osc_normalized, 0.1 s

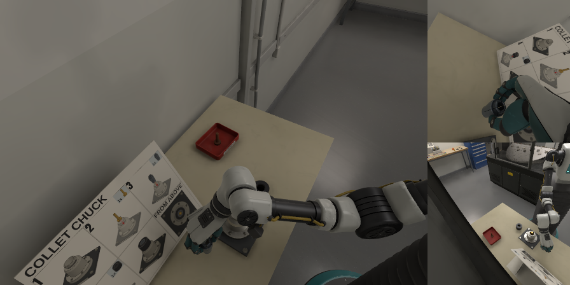R 643 -178 98, 0 0 -100, 89 46 0, 29, tips 15 25 124, 24 69 125, 7 69 125, -10 40 61, -21 40 55. Base. Camera 606 73 815, 1 -65 -76, -100 3 -3

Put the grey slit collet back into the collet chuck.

[-0.042, -0.041, 0.119, 0.000, 0.000, 0.000, 0.69, 0.000, 0.000, 0.000, 0.000, 0.000, 0.000, 0.000, 0.000, 0.000, 0.000, 0.003, -0.008, 0.000, 0.000, 0.000, 0.000, 0.000, 0.000]
